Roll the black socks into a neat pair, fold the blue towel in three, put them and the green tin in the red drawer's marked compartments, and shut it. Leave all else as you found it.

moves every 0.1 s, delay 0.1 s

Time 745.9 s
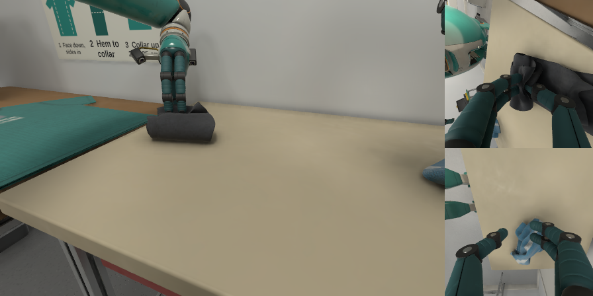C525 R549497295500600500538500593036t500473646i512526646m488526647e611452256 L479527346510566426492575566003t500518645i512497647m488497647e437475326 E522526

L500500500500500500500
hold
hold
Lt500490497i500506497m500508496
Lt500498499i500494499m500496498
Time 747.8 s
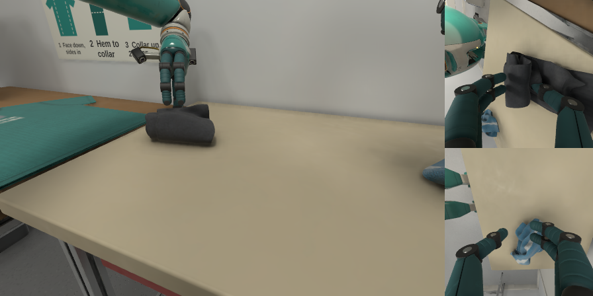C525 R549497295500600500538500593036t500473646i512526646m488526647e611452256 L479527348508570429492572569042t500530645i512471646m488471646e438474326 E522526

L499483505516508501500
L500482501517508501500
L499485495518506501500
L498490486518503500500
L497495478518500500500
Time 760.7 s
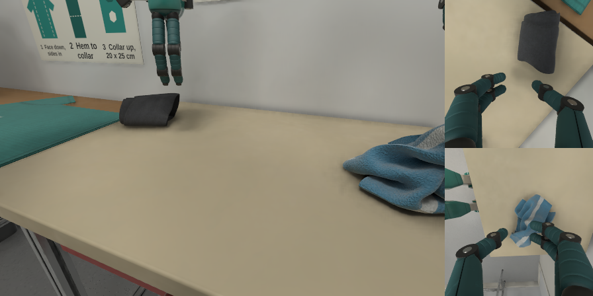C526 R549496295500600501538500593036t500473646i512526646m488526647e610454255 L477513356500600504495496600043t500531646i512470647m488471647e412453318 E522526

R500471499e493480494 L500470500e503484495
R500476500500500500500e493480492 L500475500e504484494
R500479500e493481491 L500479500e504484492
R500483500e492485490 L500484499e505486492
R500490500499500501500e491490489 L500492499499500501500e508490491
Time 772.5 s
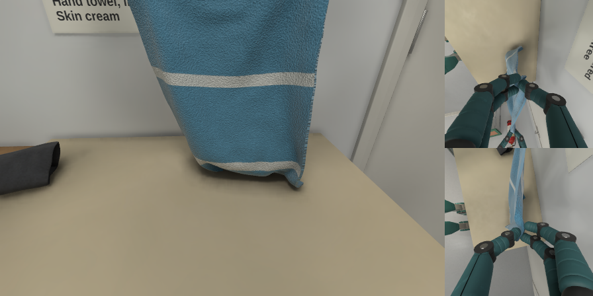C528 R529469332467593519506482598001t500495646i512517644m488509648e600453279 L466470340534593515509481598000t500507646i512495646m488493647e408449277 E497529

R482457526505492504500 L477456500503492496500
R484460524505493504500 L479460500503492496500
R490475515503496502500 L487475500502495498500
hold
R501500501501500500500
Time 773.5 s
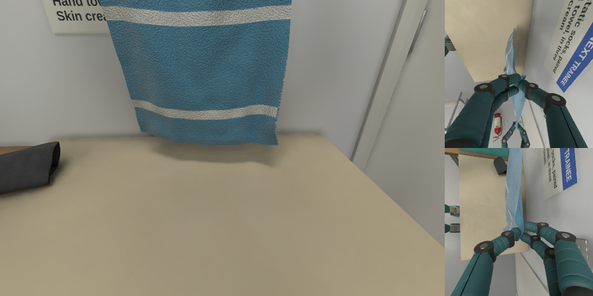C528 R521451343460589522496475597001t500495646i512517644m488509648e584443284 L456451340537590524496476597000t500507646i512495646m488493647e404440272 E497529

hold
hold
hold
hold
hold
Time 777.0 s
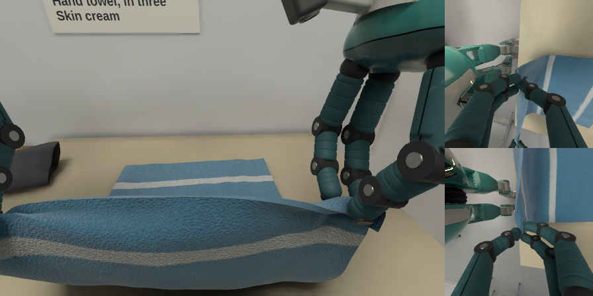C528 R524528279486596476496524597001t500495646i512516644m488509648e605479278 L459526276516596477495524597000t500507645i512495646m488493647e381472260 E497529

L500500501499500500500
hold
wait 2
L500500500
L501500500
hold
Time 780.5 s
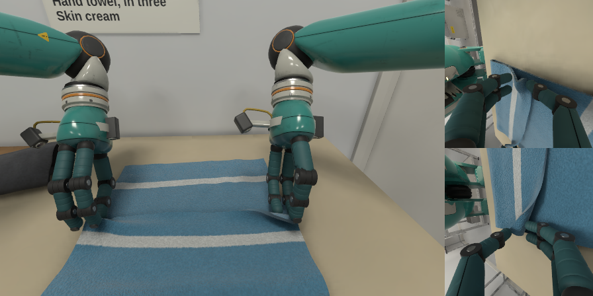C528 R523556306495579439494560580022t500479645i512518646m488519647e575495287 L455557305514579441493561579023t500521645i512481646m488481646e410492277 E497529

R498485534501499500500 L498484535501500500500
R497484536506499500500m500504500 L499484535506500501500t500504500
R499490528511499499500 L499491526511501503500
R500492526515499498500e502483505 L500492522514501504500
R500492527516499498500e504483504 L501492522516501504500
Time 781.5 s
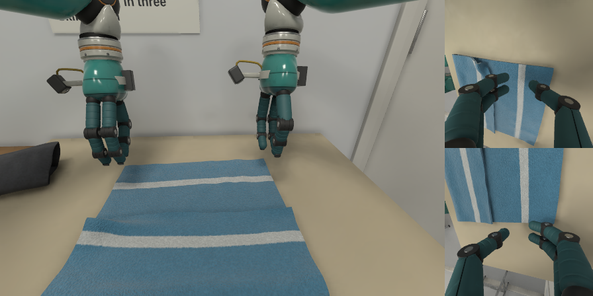C528 R523547337499597477493523597031t500475645i512524646m488524647e567482291 L455547333505597476491524597032t500525646i512476646m488476646e416481282 E497529

R500493527515499498500 L500493524515501504500
R500495517510499499500 L500496515510501502500
R500498506504500500500
hold
hold
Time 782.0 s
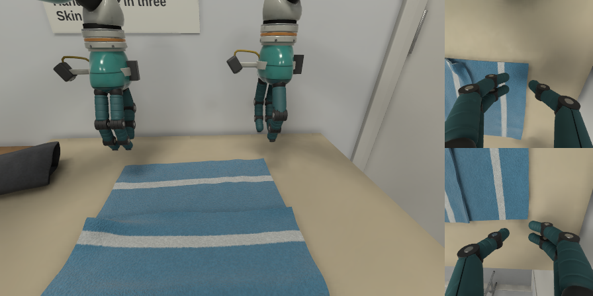C528 R522544347500600494492506599031t500475645i512524646m488524647e568479291 L455545342500600494492506600032t500525646i512476646m488476646e415478282 E497529

R494515500500502500500 L502513500
R489530499500505500500 L503526500
R487536498500505500500 L502532500
R489530500500504500500 L501527501
R494525500 L501523500500501501500
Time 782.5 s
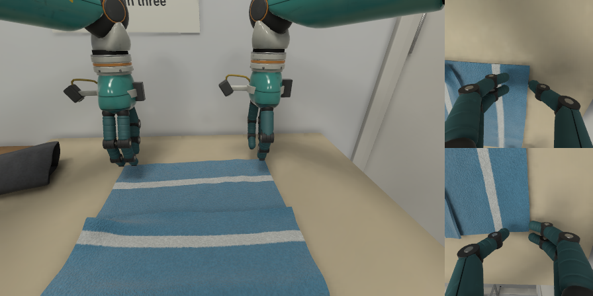C528 R518556346500600494498506600031t500475645i512524646m488524647e564485291 L456555342501600494492506599032t500525646i512476646m488476646e417482282 E497529

R498519499500501500500 L501518500
R500510500 L501509500500500500500
L500504500
Ri500500501
Rm500501501
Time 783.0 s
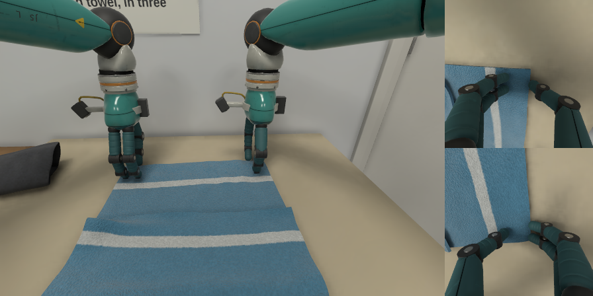C528 R517562347500600495500505600031t500475645i512524646m488523646e559489290 L456561342500600494493506600031t500524645i512476646m488476646e420486282 E497529

Rt500504501i500497501m500497501 L500503499t500497500i500504500m500504500
Rt500504500i500496500 Lt500496500m500505500
R500503499t500505500i500495500m500496500 Li500505500
Rt500506499i500495500m500496500 Lt500496500i500505500m500505500
Rt500505500i500496500m500496500 Lt500496500m500505500
Rt500505500i500496501m500496501 Li500504500
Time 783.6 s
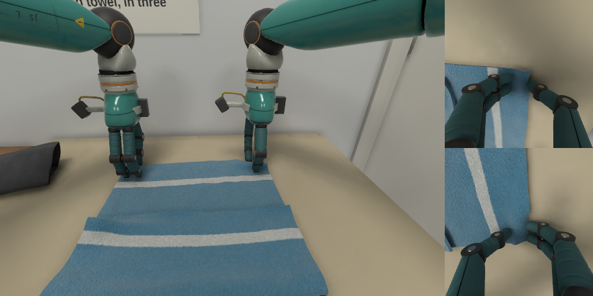C528 R517562347500600494499506600021t500480645i512518646m488518646e559489290 L456561342500600494493506600023t500521645i512481646m488481646e420486282 E497529

Rt500505500i500496500 Lt500496500i500504500m500504500
Rt500505500i500496500m500496501 Li500504500m500504500
Rt500505500i500495500m500496500 Lt500496500i500504500m500504500
Rt500505500m500495500 Li500504500m500504500
Rt500505500i500496500m500496500 Lt500496501i500504501m500504501
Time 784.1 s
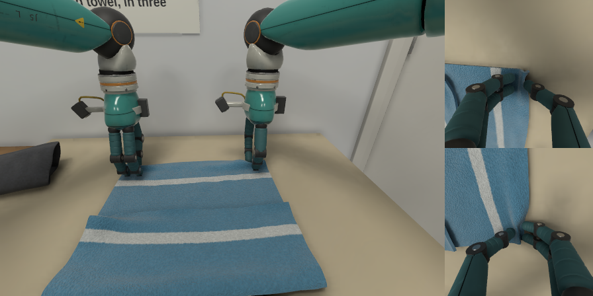C528 R517562347500600494500506600009t500486646i512512646m488512646e559489290 L456561342500600494493506600013t500516645i512486646m488486646e420486282 E497529

Rt500505500i500495500m500496500 Lt500496501i500504501m500504501
Rt500500499i500495500m500495500 Lt500496500i500504500m500504500
Rt500500499i500494500m500495500 Lt500495500i500506500m500506500
Ri500494499m500494499 Lt500494500i500506500m500506500
Ri500493500m500494500
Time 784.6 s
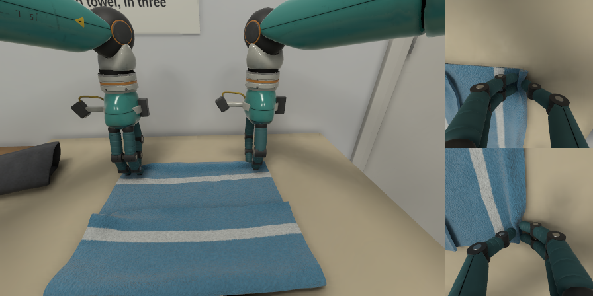C528 R517562347500600494500506600005t500487646i512509647m488509647e559489290 L456561342500600494493506600006t500512646i512489647m488489647e420486282 E497529

Rt500501500m500494500 Lt500497499i500503499m500503499
Ri500496499m500498499 Lt500491496i500507497m500507497
Rt500507498i500495497m500495498 Lt500486494i500511496m500511496
Rt500512496i500491496m500491496 Lt500484493i500513495m500513495
Rt500515494i500489495m500489495
Ri500489495
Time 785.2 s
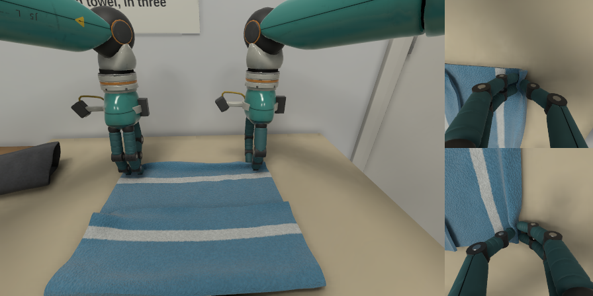C528 R517562347500600494500506600003t500486646i512505647m488507647e559489290 L456560342500600494493506600002t500510646i512491647m488491647e420486282 E497529

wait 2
R501491496505498501500e524491501 L499493496505500499500
R502478492510497502500 L499482492510500499500
R502469488513497503500 L500473488513500498500
R502467481513496503500 L502470480514501498500
R503468475513497503500 L502470471514501498500
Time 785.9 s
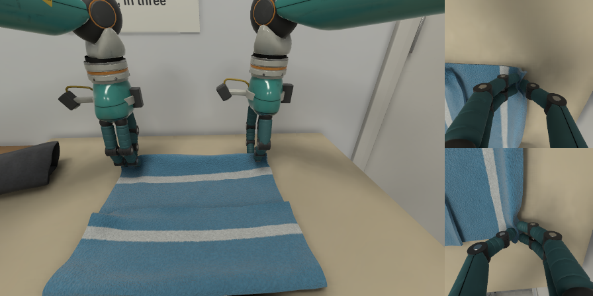C528 R517554344497600507496493600001t500487646i512505647m488506647e573484290 L456553339502600506493494600000t500509646i512493647m488492647e408481279 E497529

R503470469513498502500 L503472463513500499500
R503475463513499501500 L504476457512500500500
R503483459512500501500 L504483451511500501500
R503492457510500501500 L504492448510500501500
R503503457508500501500e515501493 L504503448508501501500
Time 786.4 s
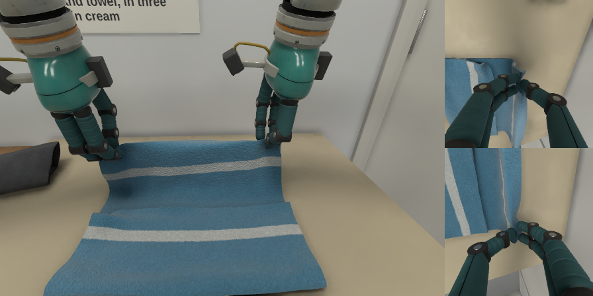C528 R519539327493595532494468594000t500488645i512505647m488506647e593476285 L458539319502595532493469595000t500510646i512494647m488492647e390473268 E497529

R502512459506500500500 L504512451506501501500
R502518463505500500500 L505520460505500501500
R502521467505500499500 L506523471505499501500
R503521473505501498500 L507525481505499502500e509522504
R502519480505501498500 L506525487504500502500e511521505
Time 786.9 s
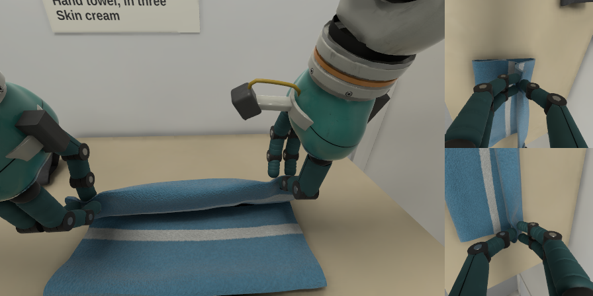C528 R520544306492590544494456589000t500488645i512505647m488506647e598481282 L460545296501590544494456590000t500510646i512494647m488493647e386480265 E497529

R500517485504501499500 L504520486504500502500
R500517487503501499500 L501516482503499502500
R500513489504501498500 L498508479503499502500
R501513490503501498500 L496505477503499502500
R500508494 L497502485
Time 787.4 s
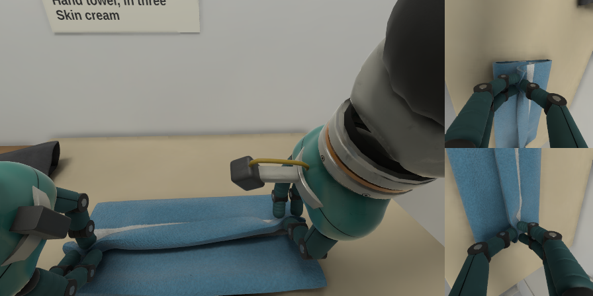C528 R521553298496586551494449586000t500488645i512505647m488506647e595490281 L461554288497586550494449586000t500510646i512494647m488493647e390490265 E497529

L499501495
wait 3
Ri500490495 Lt500486493i500509496m500509496
Rt500507496i500496496m500496497 Lt500492495i500504497m500504497
Rt500498499i500507498m500506499 Lt500503498i500494499m500494499
Rt500492500i500514499m500513500 Lt500510499i500487500m500488500
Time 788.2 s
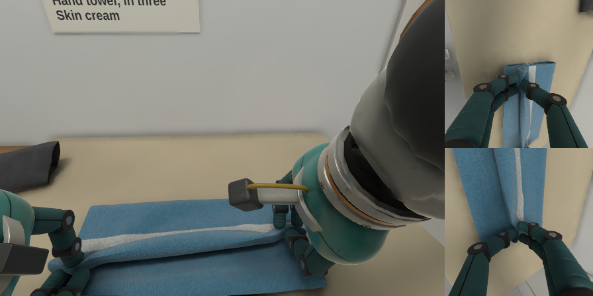C528 R521555296497585552494448585000t500488645i512505647m488506647e595492281 L460555284496585552494448585000t500510646i512494646m488493647e390493265 E497529

Rt500490501i500514500m500514500 Lt500512500i500486501m500487501
Ri500511501
Rm500505500 Lt500504500i500495500m500496500
Rt500499500i500501500 Li500499500
hold
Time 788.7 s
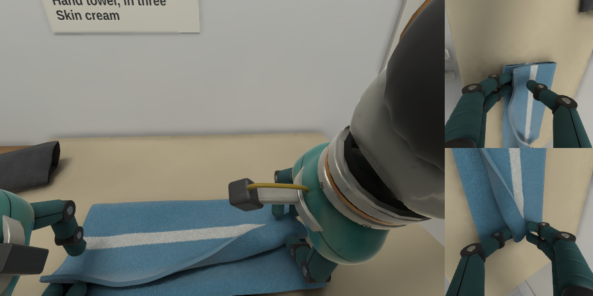C528 R521555296497585552494448585024t500479645i512520646m488520646e595492281 L460555284496585552494448585025t500521646i512480647m488480647e390492265 E497529

hold
R501499499499500500500t500499500i500501500m500501500 L500500501499500500500t500501500i500499500m500499500
R506492496493500500500t500492500i500508500m500508500 L500501510492500500500t500508500i500492500m500492500
R511484494486500499500e514474499 L498497518485500499500e495475503
R515477498482500499500 L490482513482500498500e487462497
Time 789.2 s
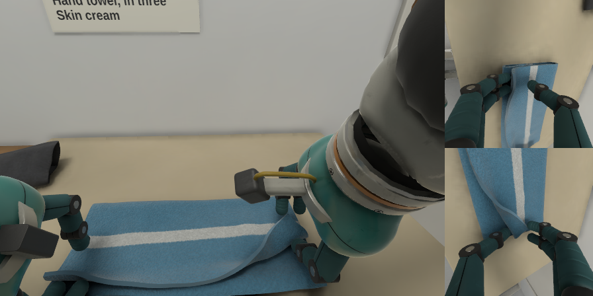C528 R522553295497589546494454589031t500475645i512523647m488524646e596491281 L460555287496589545494455589031t500525645i512476647m488477646e390491265 E497529

R516472504481500499500 L481467502482500498500e479455489
R517469510481501499500 L476460493482501498500
R517467515481501499500 L475460492481501498500
R518466518481501499500 L476462501481501499500
R517467518483501499500 L479466511483501499500
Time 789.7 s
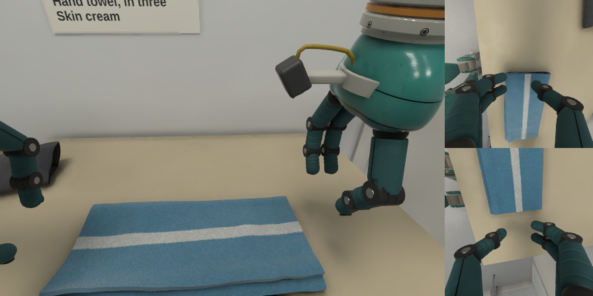C528 R531539298499599517495483598040t500471645i512528647m488528646e605473279 L451540286499599517494483598040t500529645i512472647m488472646e380469259 E497529

R511479511489501500500 L488479510489501499500
L496493504
hold
hold
R500501502507497501500t500503500i500497500m500497500 L489503516500495501500t500504500i500496500m500495500
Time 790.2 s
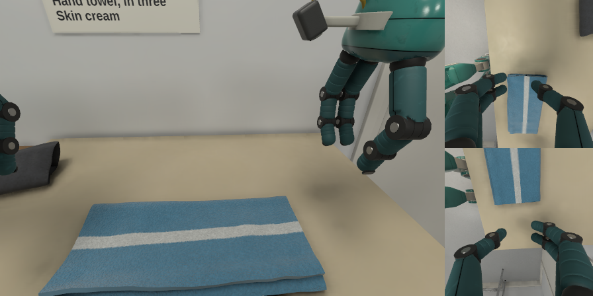C528 R535530302500600500496500600040t500471645i512528647m488528646e606468278 L445530289500600500496500600040t500529645i512472647m488472646e378463256 E497529

R501502504514495503500i500498500m500498500 L477505532500490501500t500513500i500487500m500487500
R502502505517494504500i500497500m500497500 L472506538501488500500t500521500i500479500m500479500
R501502504518494504500t500503500i500497500m500498500 L472506538502488500500t500526500i500474500m500474500
R501502504518494504500t500508498i500494499m500494499 L472507539502489501500m500481500
R501503505517494503500t500500501i500499500m500499500 L473507539502489501500e505502506
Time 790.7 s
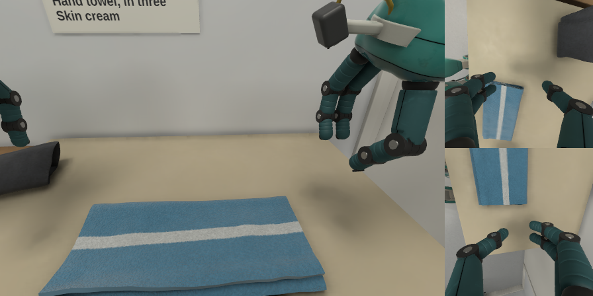C528 R536531305493596526487473595033t500475645i512525646m488525646e612468273 L433533306500600501477499597086t500552646i512449647m488449647e377465256 E497529

R502503506517494503500t500498500i500501500m500501500 L473506539502488501500
R501503506517494504500t500496501 L473505539502488501500t500501500
R501504508517494504500 L473506537501489501500
R500504512517494504500 L473506538502489501500
R501505511517494504500 L473506539502489501500
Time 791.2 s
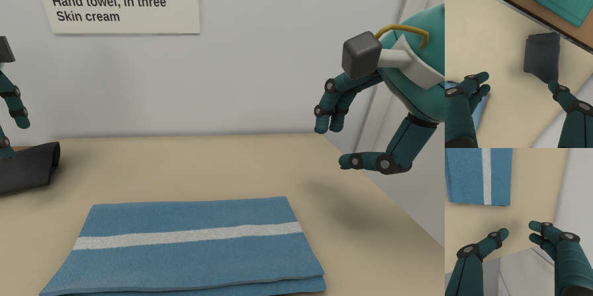C528 R536532309482582554480444580033t500474645i512524646m488525646e619472267 L418536327498600502457497590099t500559646i512443647m488443647e381468261 E497529

R502504506518494504500 L475506536502489501500
R502502501518494504500e513512483 L484503522
R502501498516494503500 L495501507501498501500
R501500497510496502500
hold
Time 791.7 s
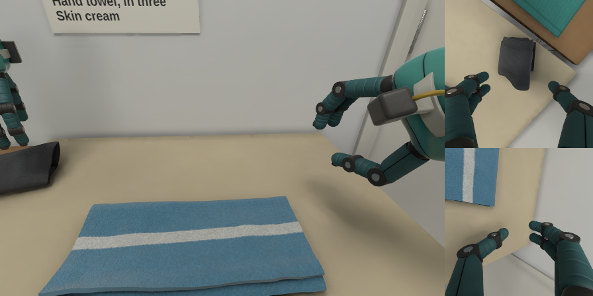C528 R536533311470562573476421557034t500474646i512525646m488525646e625479258 L410538339497600504446495584099t500559646i512443647m488443647e388471267 E497529

L500500500
hold
L498503499
L492517495498504498500
L486532491496507497500
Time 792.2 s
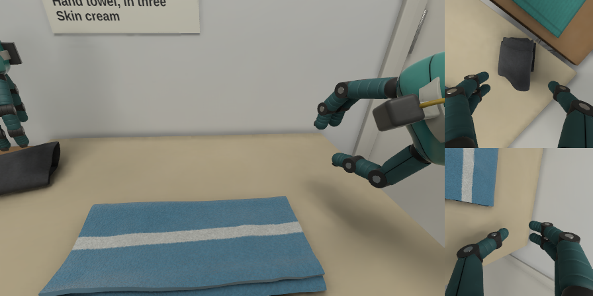C528 R536533311469561573477420556034t500474646i512525646m488525646e626480257 L409539339497600504447495585099t500559646i512443647m488443647e387471266 E497529

L488537492497505498500
L493533496499502499500
L497530499500501500500
L499527499
L500517500
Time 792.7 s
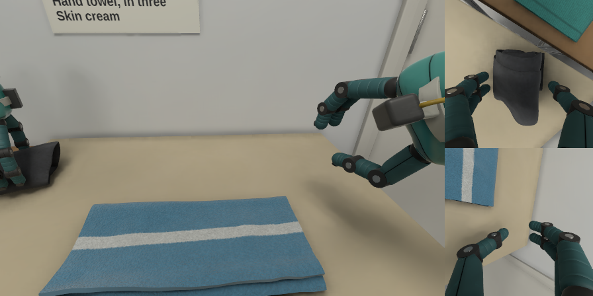C528 R536533311469561573477420556034t500474646i512525646m488525646e626480257 L405555336500600500453500588099t500559646i512443647m488443647e387479266 E497529

L500506500
L500500500500500500500
hold
Lt500495500i500504500m500504500
Lt500487500i500512500m500511500
Lm500511500
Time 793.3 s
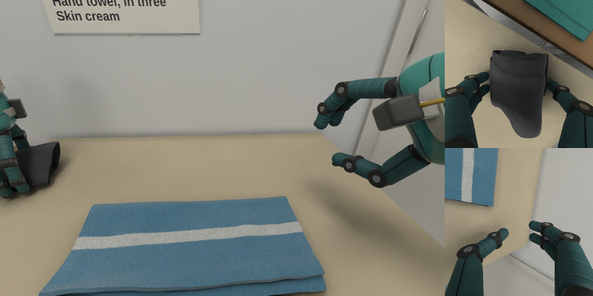C528 R536533311469561573477420556034t500474646i512525646m488525646e626480257 L405560336500600500453500588095t500556646i512444647m488445647e388482266 E497529

Li500512500m500511500
Lt500496500i500512500m500512500
Lt500497500i500512500m500512500
Lt500495500i500512500m500512500
Lt500493500i500512500m500512500
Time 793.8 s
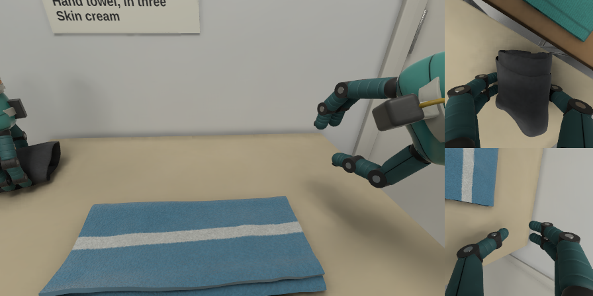C528 R536533311469561573477420556034t500474646i512525646m488525646e626480257 L405560336500600500453500588068t500546646i512461647m488461647e388482266 E497529

Lt500490500i500512500m500512500
Lt500488500i500512500m500512500
Lt500488500i500513500m500513500
Lt500488500i500512500m500512500
Lt500487500i500506500m500506500
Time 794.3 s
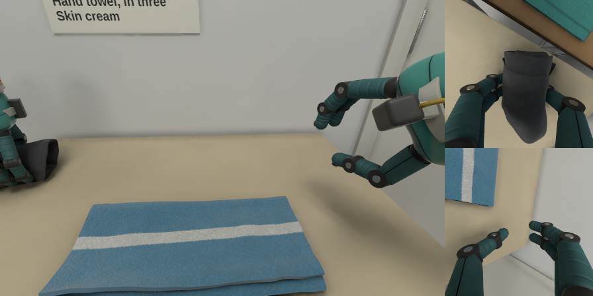C528 R536533311469561573477420556034t500474646i512525646m488525646e626480257 L405560336500600500453500588039t500533646i512477647m488477647e388482266 E497529

Lt500487499i500506499m500506499
Lt500497499
Lt500494497i500509497m500510497
Lt500490496i500513496m500513496
Lt500487496i500513496m500513496
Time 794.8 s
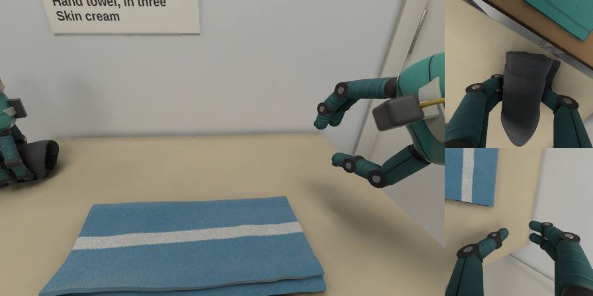C528 R536533311469561573477420556034t500474646i512525646m488525646e626480257 L405560336500600500453500588018t500521645i512486646m488486646e388482266 E497529

hold
hold
Li500508497m500509497
Lt500490497
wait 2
L501479500i500509497
L503459499t500489496
L512454492500503500500m500510496
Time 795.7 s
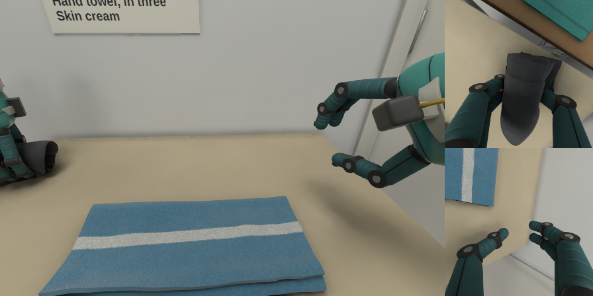C528 R536533311469561573477421556034t500474646i512525646m488525646e626480257 L405557336500600500453500588012t500519645i512490646m488489646e387480266 E497529

L523465483499507500500
L532477476500510500500
L538487472500512500500
L540492470499513499500e496491496
L540493470499513499500
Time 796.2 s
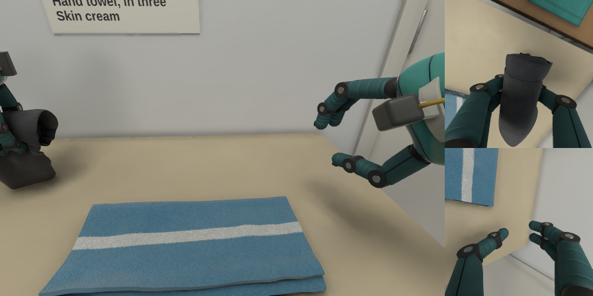C528 R536533311469561573477420556034t500474646i512525646m488525646e626480257 L416541328499600501463499593011t500519645i512491646m488490646e382471261 E497529

L541493470499513500500
L541493470499513500500
L541493470499512499500
L538494472499511499500
L523496483500507500500
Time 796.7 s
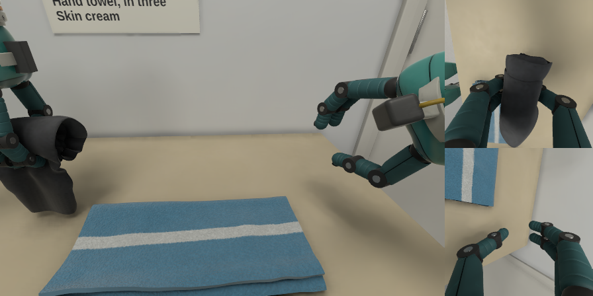C528 R536533311469561573477420556034t500474646i512525646m488525646e626480257 L440536309499600500489500599011t500518644i512491646m488490646e383468262 E497529

L507499494500503500500
hold
L500500500499500499500
hold
hold
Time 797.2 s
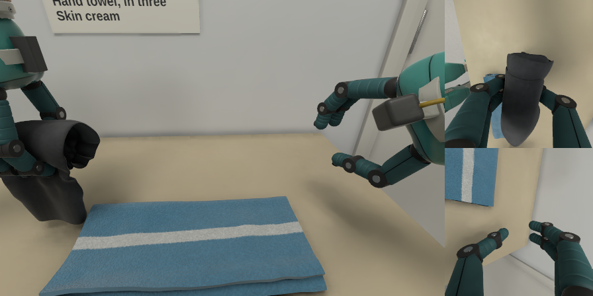C528 R536533311469561573477420556034t500474646i512525646m488525646e626480257 L446535305500600500495500600011t500518644i512491646m488490646e384468264 E497529

hold
hold
hold
hold
hold
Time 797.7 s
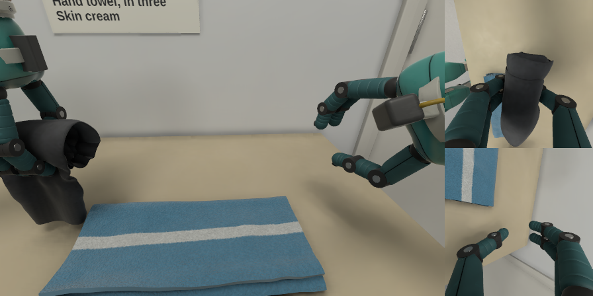C528 R536533311469561573477420556034t500474646i512525646m488525646e626480257 L446535305500600500495500600011t500518644i512491646m488490646e384468264 E497529

hold
hold
B498500500
B497501500
B495501500
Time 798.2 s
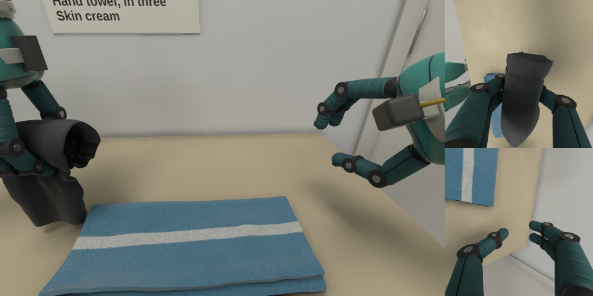C528 R536533311469561573477420556034t500474646i512525646m488525646e626480257 L446535305500600500495500600011t500518644i512491646m488490646e384468263 E497529

L499500500 B494500500
B492500500
B491501500
B491501500
B491501500
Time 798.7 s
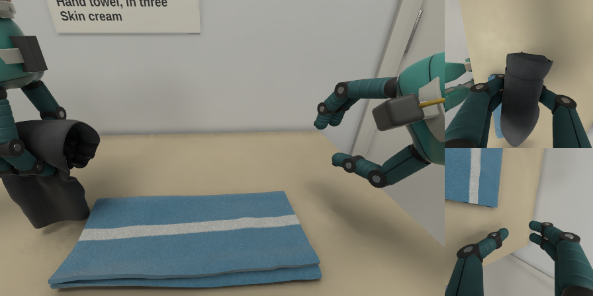C528 R536533311469561573477420556034t500474646i512525646m488525646e626480257 L446535305500600500495500600011t500518644i512491646m488490646e384468263 E497529

B490501500
B490501500
B490501500
B490501500
B491500500
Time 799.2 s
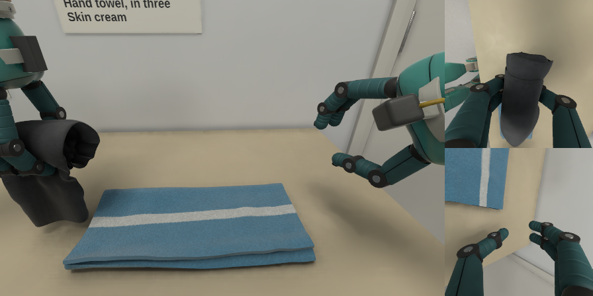C528 R536533311469561573477420556034t500474646i512525646m488525646e626480257 L446535305500600500495500600011t500518644i512491646m488490646e384468264 E497529

B492500500
B493501500
B495501500
B496500500
hold
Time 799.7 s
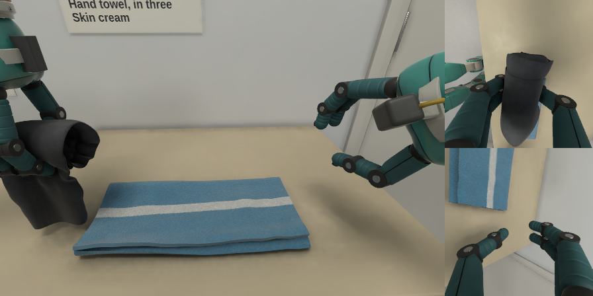C528 R536533311469561573477420556034t500474646i512525646m488525646e626480257 L446535305500600500495500600011t500518644i512491646m488490646e384468264 E497529

hold
B499500500
B497501500
B496501501
B495500501
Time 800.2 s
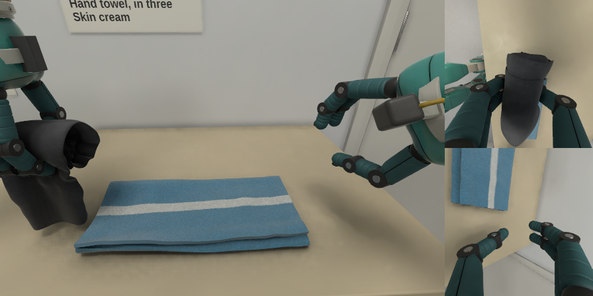C528 R536533311469561573477421556034t500474646i512525646m488525646e626480257 L446535305500600500495500600011t500518644i512491646m488490646e384468263 E497529

B493500500
B492501499
B491501500
B490501500
B490501500
